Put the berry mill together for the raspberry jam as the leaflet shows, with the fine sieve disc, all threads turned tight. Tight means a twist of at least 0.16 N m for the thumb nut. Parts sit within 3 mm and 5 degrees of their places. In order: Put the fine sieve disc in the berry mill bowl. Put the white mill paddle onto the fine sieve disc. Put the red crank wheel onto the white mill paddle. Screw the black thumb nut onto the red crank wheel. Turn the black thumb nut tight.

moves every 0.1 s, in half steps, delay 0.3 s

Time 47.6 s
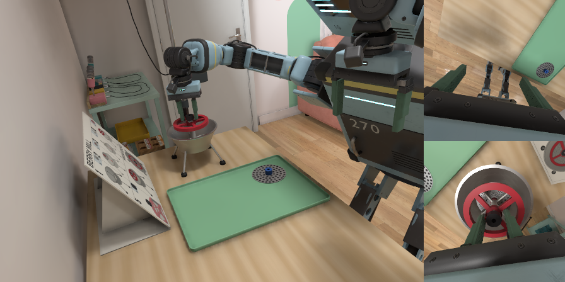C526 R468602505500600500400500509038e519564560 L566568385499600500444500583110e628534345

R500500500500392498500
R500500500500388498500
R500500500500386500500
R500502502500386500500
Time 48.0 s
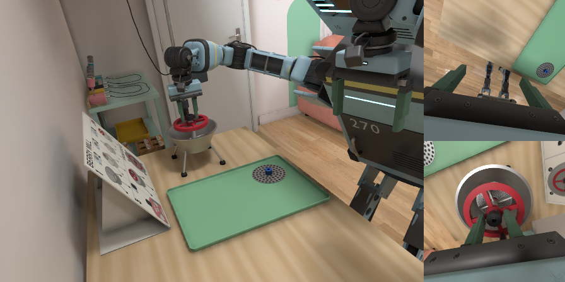C526 R468602505500600500410500456038e519565560 L566568385499600500444500583110e628534345

R500500500500386500500e502496502
R500500500500386498500
R500498500500386498500
R500502500500386498500
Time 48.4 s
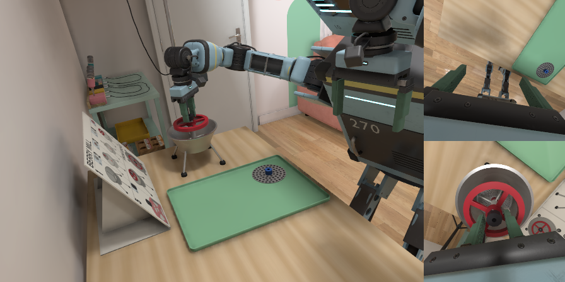C526 R468602505500600500476500403038e519566560 L566568385499600500444500583110e628534345

R500500500498388500500
R500500502498388500500e503500504
R500500502500386500500
R500500498500386500500
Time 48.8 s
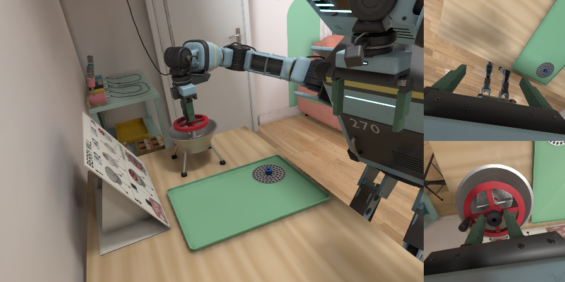C526 R468602505500600500549500413038e519566560 L566568385499600500444500583110e628534345

R500500498500386498500
R498500500500386498500e497498496
R498500500500386500500
R500500500500388500500
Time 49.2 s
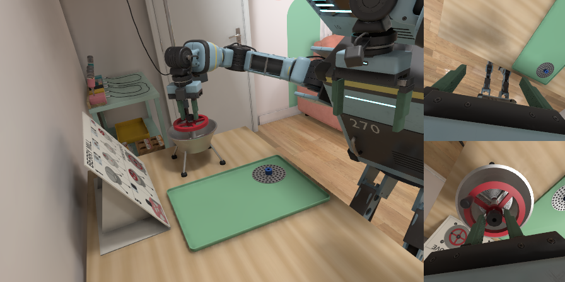C526 R468602505500600500598500481038e519567560 L566568385499600500444500583110e628534345

R502502500500388498500
R500500500500386498500e502498502
R500500500500386500500
R500498500500386500500
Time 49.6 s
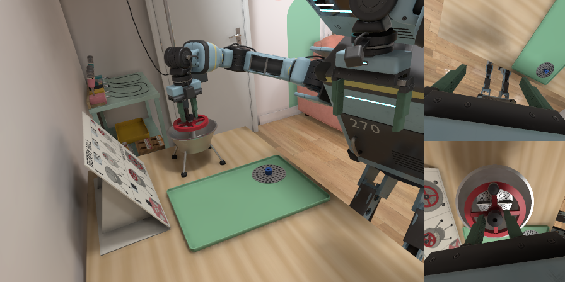C526 R468602505500600500578500562038e518567560 L566568385499600500444500583110e628534345

R500500500500386498500
R500500500500392498500e497498496
R500500500500430500500
hold
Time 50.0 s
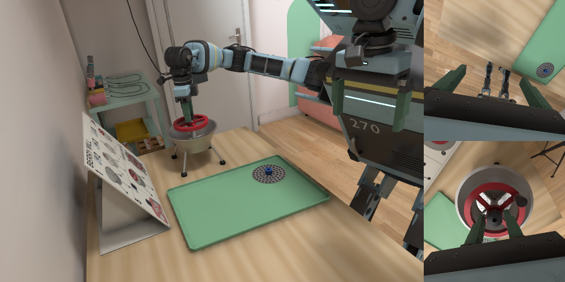C526 R468602505500600500492500600038e518568560 L566568385499600500444500583110e628534345

R500500500500496500500
hold
hold
R500500500500502500462
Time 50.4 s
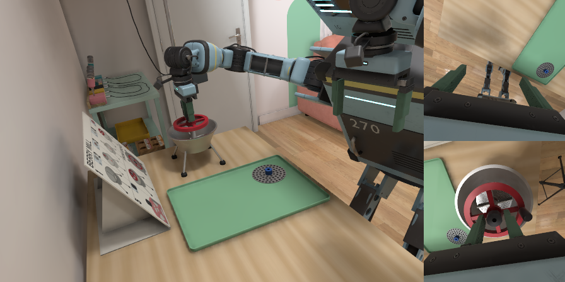C526 R468602505500600500461500592038e518568560 L566567385499600500444500583110e628534345

hold
R500500500500500500500
hold
R500502500500504500500
R500502500500544500500
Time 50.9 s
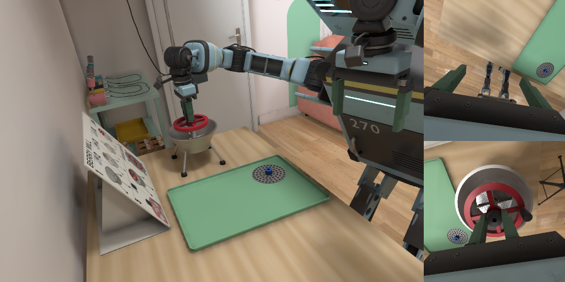C526 R468602505500600500462500592029e518568560 L566568385499600500444500583110e628534345

R500502500500588500500
R500502500500608500500e502496502
R500502500500612502500
R500502500500614502500
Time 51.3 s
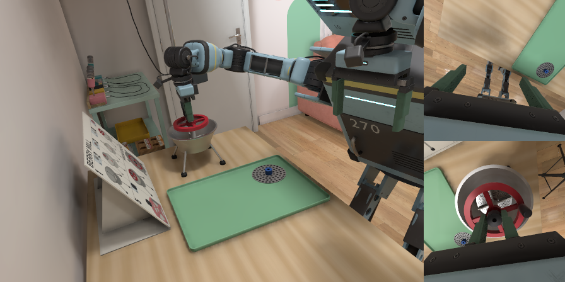C526 R468602505500600500494500600028e518568560 L566568385499600500444500583110e628534345

R500502500500614500500
R500502500500614500500e502496502
R500502500500612502500
R500502500502612502500
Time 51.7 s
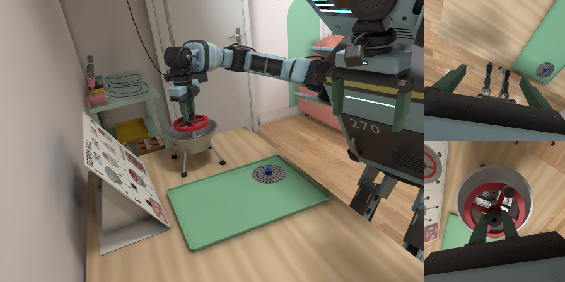C526 R468602505500600500564500577028e518567560 L566568385499600500444500583110e628534345

R500502498502614500500
R500502498500614502500e502496502
R500502498500614502500
R500502498500614502500
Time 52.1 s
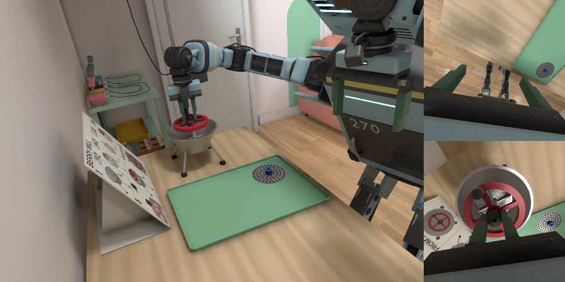C526 R468602505500600500600500501028e518567560 L566568385499600500444500583110e628534345

R500502498500610502500
R498502498502584502500e502492500
R498502498502554502500
R498502498500540502500
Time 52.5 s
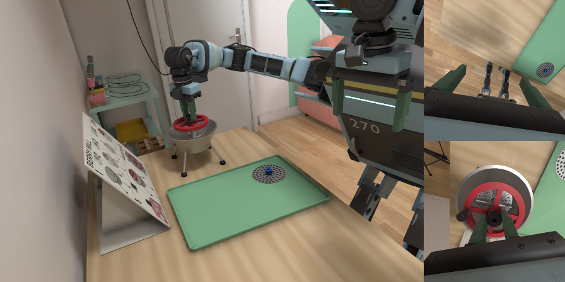C526 R468602505500600500566499424028e519567560 L566568385499600500444500583110e628534345

R498500498500538500500
R498500498502538500500
R498502500500540502500
R500502500500566502500
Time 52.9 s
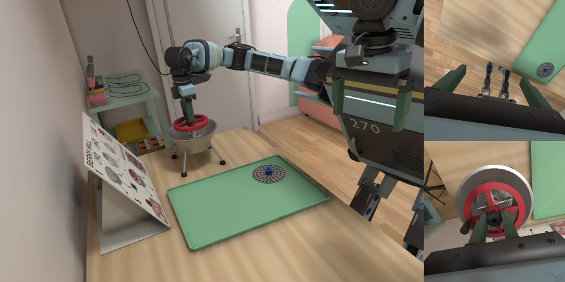C526 R468602505500600500528500404028e519566560 L566567385499600500444500583110e628534345

R500502498502596500500
R500502498502610500500e500496498
R498502498502612502500
R498502500502612502500
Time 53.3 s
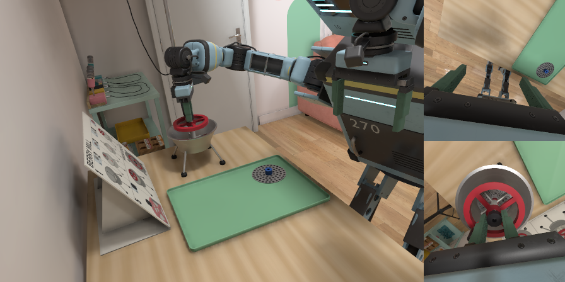C526 R468602505500600500484500401028e519566560 L566568385499600500444500583110e628534345

R500500500502614500500e502494500
R500500500500614500500
R500500500500608502510
R500500500502570500500
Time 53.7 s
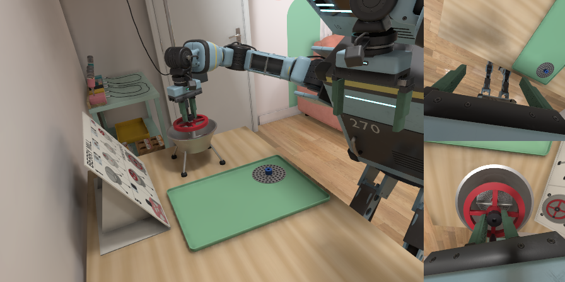C526 R468602505500600500415500447028e519566560 L566568385499600500444500583110e628534345

R500500500500526500500
hold
R500500500500494500500
R500500500500456500500
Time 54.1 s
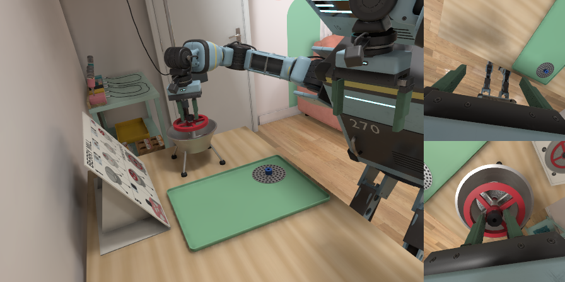C526 R468602505500600500400500508038e519565560 L566568385499600500444500583110e628534345

R500502500500412498500e502496502
R500502500500392498500
R500498500500388500500
R500500502500386500500
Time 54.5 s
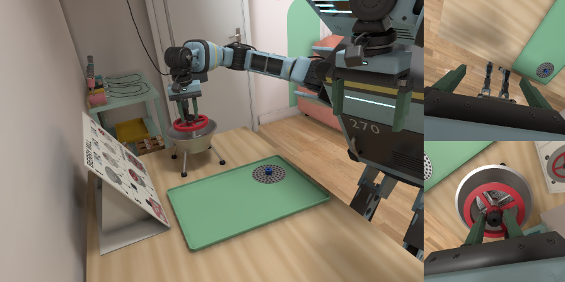C526 R468603505500600500401500485038e519566560 L566568385499600500444500583110e628534345

R500500500500386500500
R500500500500386500500e500500500
R500500500500386498500
R500500500500388498500
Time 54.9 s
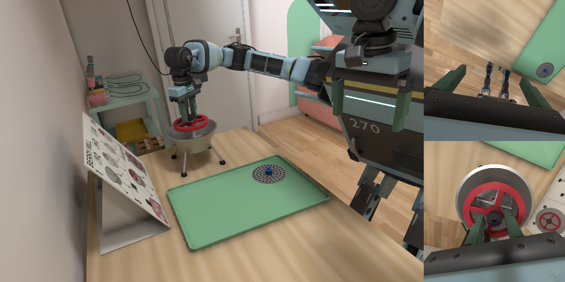C526 R468603505500600500456500410038e519566560 L566568385499600500444500583110e628534345

R500502500500388500500e500498500
R500500500498386500500
R500498500498386498500
R500500502500388498500
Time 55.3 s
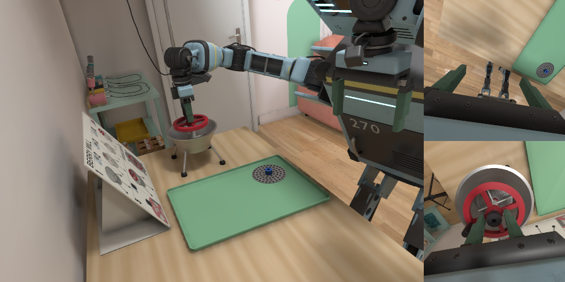C526 R468603505500600501540500408038e519566560 L566567385499600500444500583110e628534345

R498500500500388500500e502498502
R498500500500386500500
R500500500500386500500
R500500500500386498500
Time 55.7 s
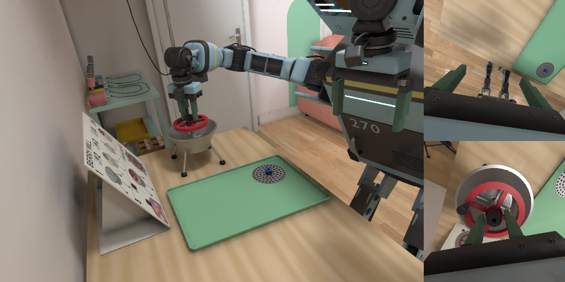C526 R468603505500600500596500471038e519567560 L566568385499600500444500583110e628534345

R500500500500386498500
R500500500500388500500e500498500
R500500500500388500500
R500500498500386498500
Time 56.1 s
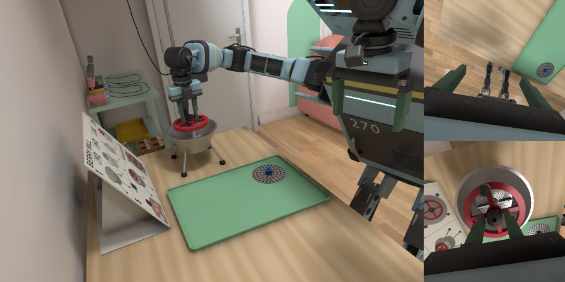C526 R468602505500600500589500545038e518567560 L566568385499600500444500583110e628534345

R500502500500386498500
R500500500500386498500e500496498
R500500500500392500500
R500498498500430500500
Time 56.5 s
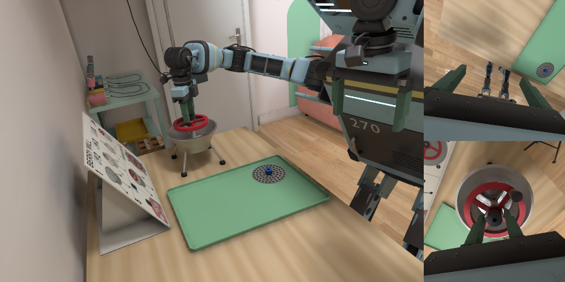C526 R468603505500600500524500597038e518568560 L566568385499600500444500583110e628534345

R500500500
R500500500500496500500
hold
R500500500500500500461
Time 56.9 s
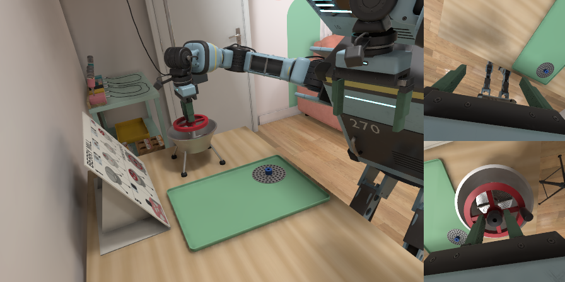C526 R468602505500600500461500592038e518568559 L566567385499600500444500583110e628534345

hold
hold
hold
R500500500500506500500
R500500500500544500500
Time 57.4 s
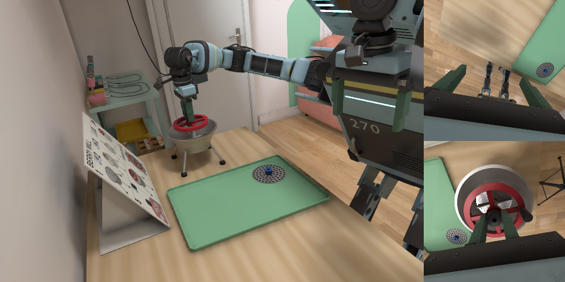C526 R468602505500600500461500592028e518568560 L566567385499600500444500583110e628534345

R500500500500588500500
R500500500500608500500e502496502
R500500500500610502500
R500500500500610502500
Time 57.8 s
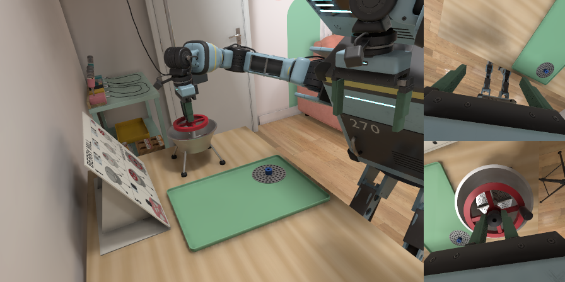C526 R468602505500600500475500597028e518568560 L566568385499600500444500583110e628534345

R500500500500612500500
R500500500500612500500e502496502
R500500500502612502500
R500500500502612502500
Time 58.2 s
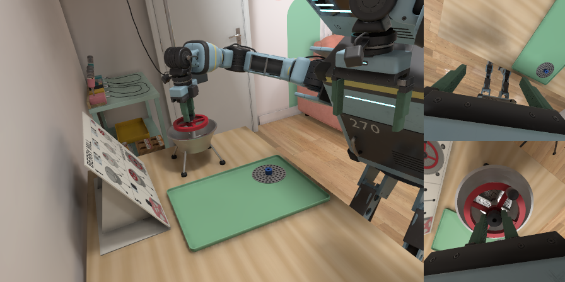C526 R468602505500600500554500584028e518568560 L566568385499600500444500583110e628534345

R500500500500612502500
R500500500500612500500e500494498
R500500498500612500500
R500500498500612502500
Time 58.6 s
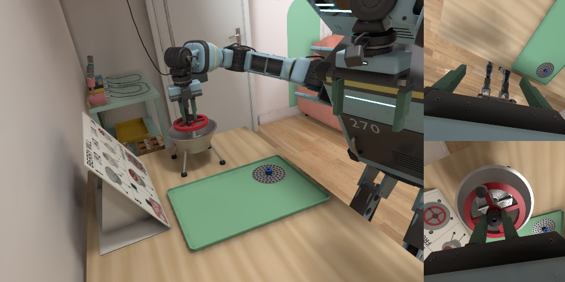C526 R468603506500600500599500514028e518567560 L566568385499600500444500583110e628534345

R500500500500612502500e502494502
R500500500502614502500
R500500500502614502500
R498500498502612502500
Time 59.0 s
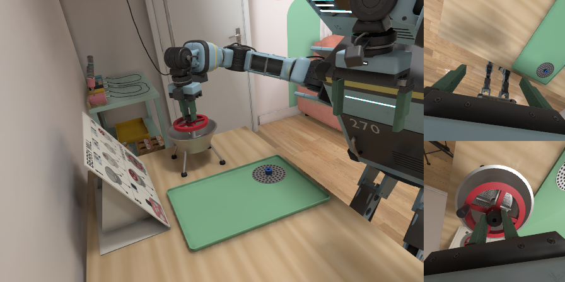C526 R468603505500600500576499435028e519567560 L566567385499600500444500583110e628534345

R498500500502612502500
R498500500502612502500e502492500
R498500500502612502500
R498500500502612502500
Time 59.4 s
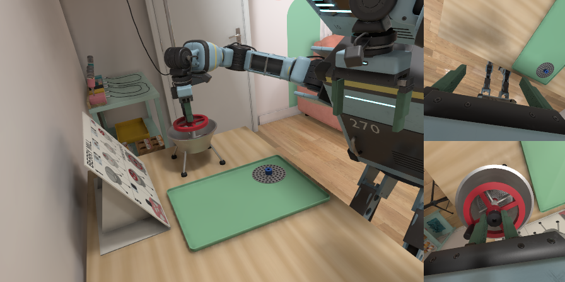C526 R468603505501600500500500400028e519566560 L566568385499600500444500583110e628534345

R500500500502612502500
R500500500502612502500e500494498
R498500500500606500510
R500500500500570500500
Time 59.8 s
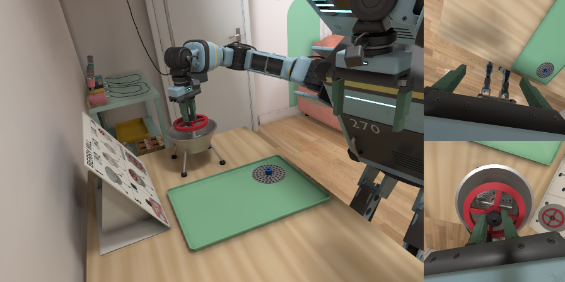C526 R468603505500600500418500443028e519566560 L566568385499600500444500583110e628534345

hold
hold
R500500500500494500500
R500500500500458500500
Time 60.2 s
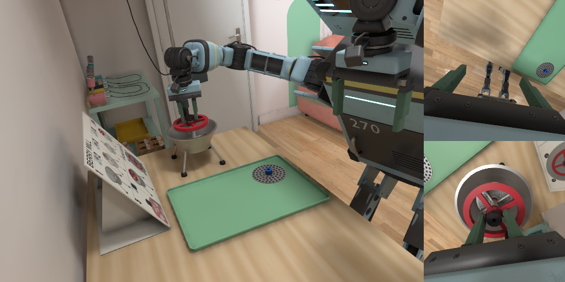C526 R468603505500600500400500502038e519565560 L566568385499600500444500583110e628534345

R500500500500414500500
R500502500500392498500e502498502
R500500500500388498500
R500498500500388500500
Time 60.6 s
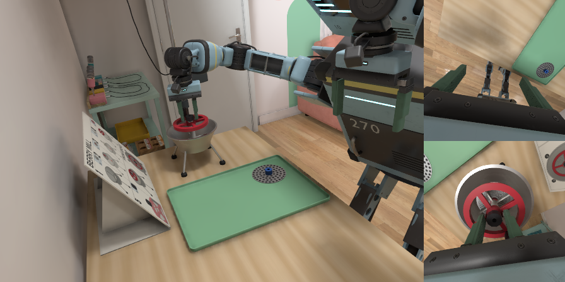C526 R468603505500600500401500489038e519566560 L566568385499600500444500583110e628534345

R500500502500388500500
R500500502500388500500
R500502500500388498500e502498502
R500500500500388498500
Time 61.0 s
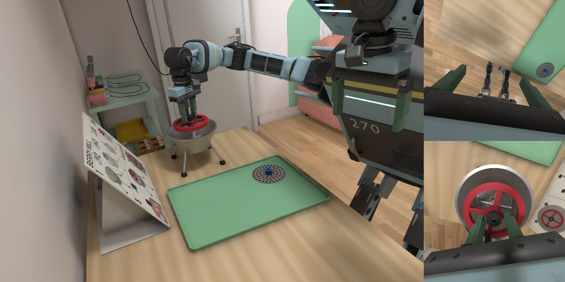C526 R468603505500600500442500419038e519566560 L566568385499600500444500583110e628534345

R500498500500388500500
R500500500500388500500
R498500500498388498500e500500500
R500502500500388498500
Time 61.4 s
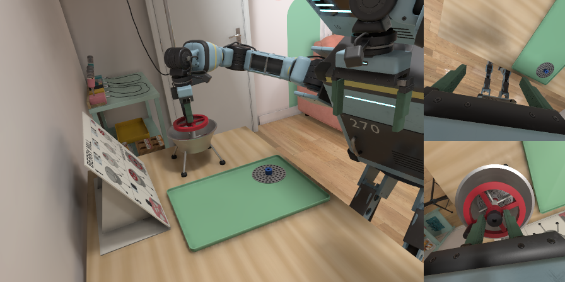C526 R468603505500600500523500403038e519566560 L566568385499600500444500583110e628534345

R500500500500388500500
R500500500500388500500
R500500500500388498500e502498502
R500500500500388498500
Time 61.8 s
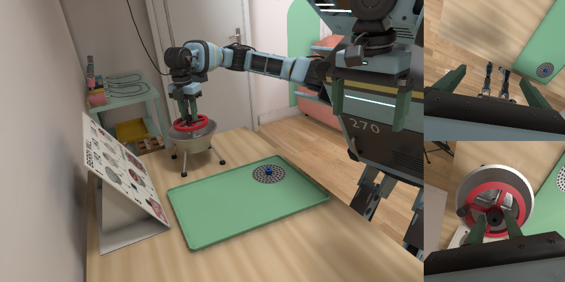C526 R468603505500600500589500454038e519567560 L566567385499600500444500583110e628534345

R500498500500388498500
R500500500500388498500
R498502500500388498500e500496498
R498500500498388500500
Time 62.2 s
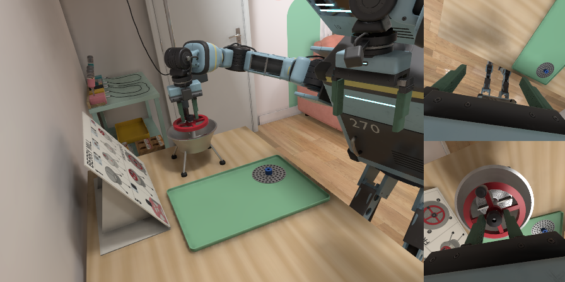C526 R468603505500600500588500547038e518567560 L566568385499600500444500583110e628534345

R500498498498388500500
R500500500500388500500
R500502500502394498500
R500500500500432498500
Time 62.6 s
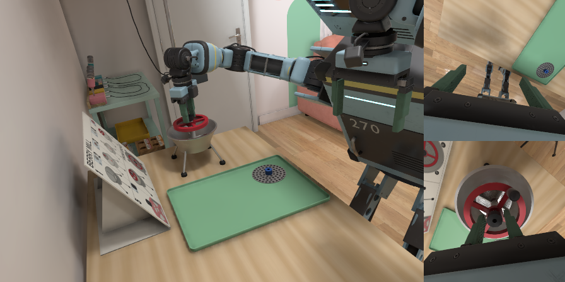C526 R468603505500600500523500597038e518568560 L566568385499600500444500583110e628534345

R500500500500474500500
hold
hold
R500500500500502500462
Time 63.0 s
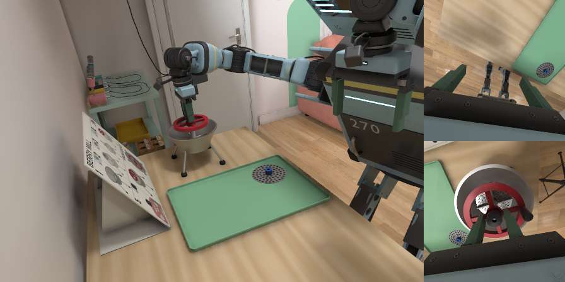C526 R468603505501600500463500593038e518568560 L566568385499600500444500583110e628534345

hold
hold
hold
R500500500500506500500
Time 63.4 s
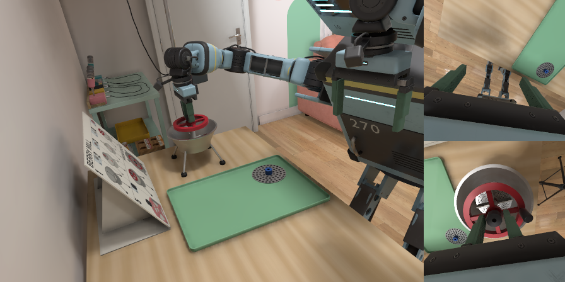C526 R468603505500600500461500592029e518569560 L566568385499600500444500583110e628534345

R500500500500544500500e505492503
R500500500500586502500
R500500500500608502500
R500500500500612500500
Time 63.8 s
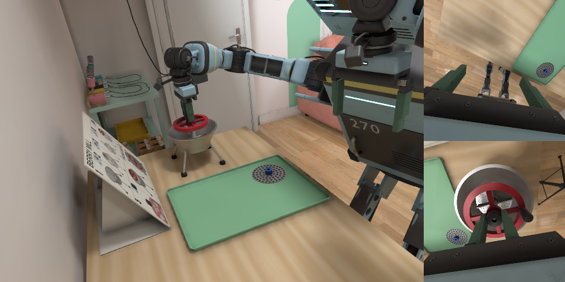C526 R468603505500600500467500594029e518568560 L566568385499600500444500583110e628534345

R500500500500614502500
R500500500500614502500e502494502
R500500500500614500500
R500500500500612502500
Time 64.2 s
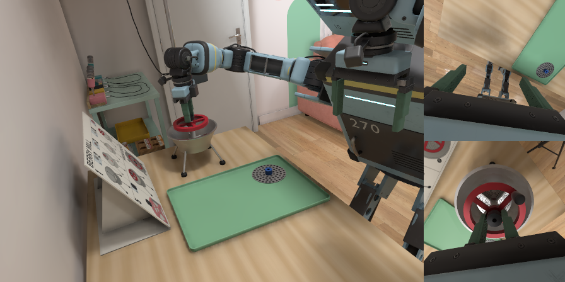C526 R468603505501600500536500593029e518568560 L566568385499600500444500583110e628534345

R500500500502612502500
R500500500500614502500e502496502
R500500500500614502500
R500500500502614502500
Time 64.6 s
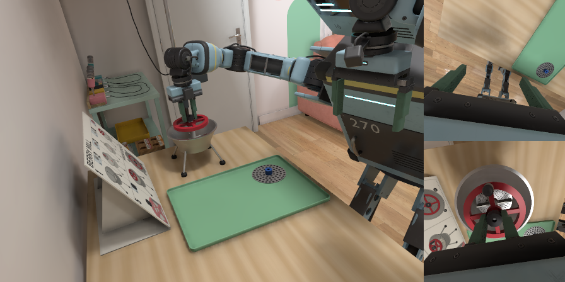C526 R468603505500600500597500523029e518568560 L566568385499600500444500583110e628534345

R500500500502614502500
R500500500500614502500e502496502
R500500500500612502500
R500500500502612502500
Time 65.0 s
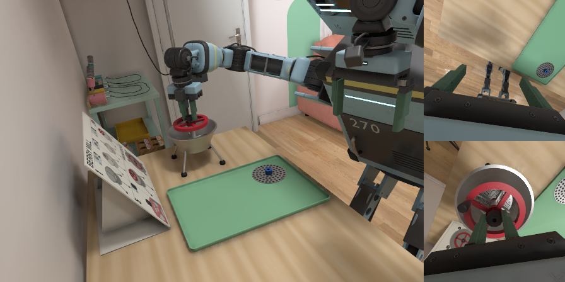C526 R468603505500600500586500450029e519567560 L566568385499600500444500583110e628534345

R500500500502614502500e500494498
R500500500502610502500
R500500500502584502500
R500500500502556500500
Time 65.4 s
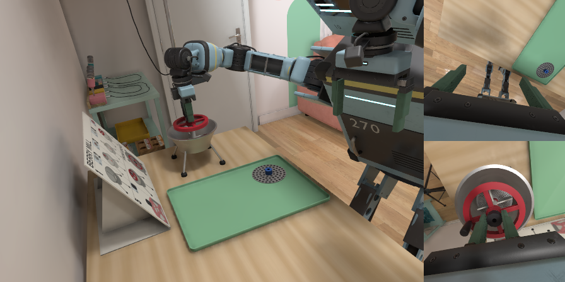C526 R468603505500600499518499402029e519567560 L566568385499600500444500583110e628534345

R500500500502542500500
R500500500502538500500
R500500500502536500500
R500500500502540500500e499490496
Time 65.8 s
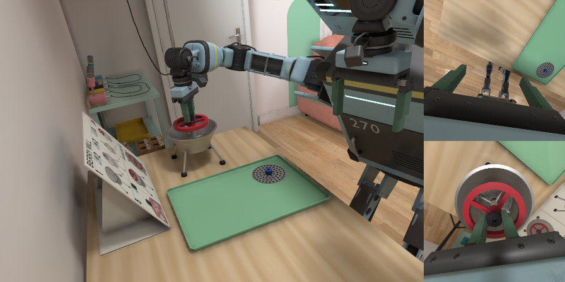C526 R468603505500600499455499411029e519566560 L566568385499600500444500583110e628534345

R500500500502566500500
R500500500502596500500
R500500500502610500500
R500500500502608500510
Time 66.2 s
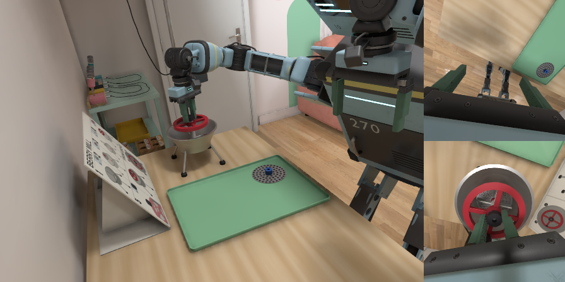C526 R468603505500600499431500428029e519566560 L566568385499600500444500583110e628534345

R500500500502570500509
R500500500500526500500
R500500500500504500500
R500500500500494500500e502492500
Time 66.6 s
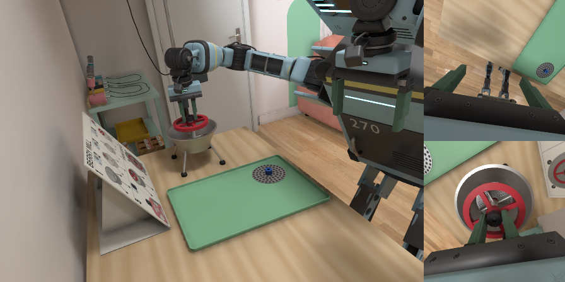C526 R468603505500600500400500497037e519566560 L566567385499600500444500583110e628534345

R500500500500456500500e502490500
R500498500500412498500
R500500500500390498500
R500502500500388500500
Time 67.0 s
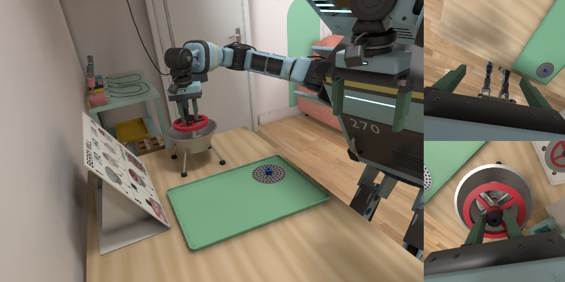C526 R468603505500600500400500507038e519565560 L566568385499600500444500583110e628534345

R500500502500388500500
R500500502500386500500
R500500500500386498500e502498502
R500500500500388498500
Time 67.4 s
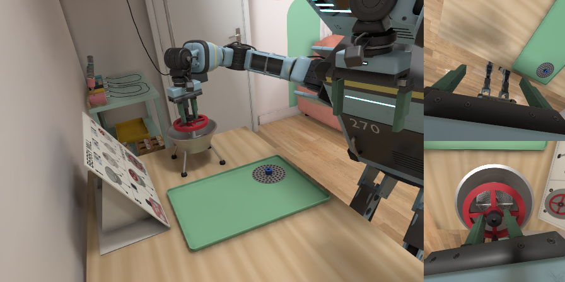C526 R468603505500600500423500437038e519566560 L566568385499600500444500583110e628534345

R500498500500388500500
R500500500500386500500
R500500500498386498500e500498500
R500502500500386498500
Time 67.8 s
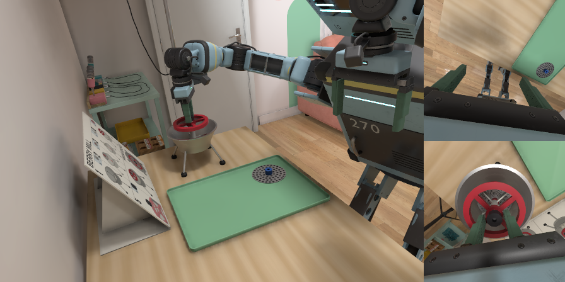C526 R468603505500600500498500400038e519566560 L566567385499600500444500583110e628534345

R500500500500388500500
R500500500500388500500
R498500500500386498500e500498498
R500500500500386498500
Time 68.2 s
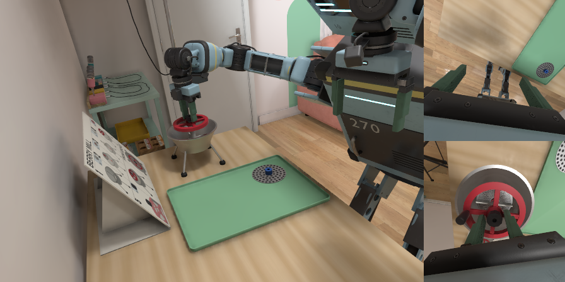C526 R468603505500600500575500434038e519567560 L566567385499600500444500583110e628534345

R500498500498388498500
R500500500500388498500
R498500500500386500500e500500500
R500500500500386500500
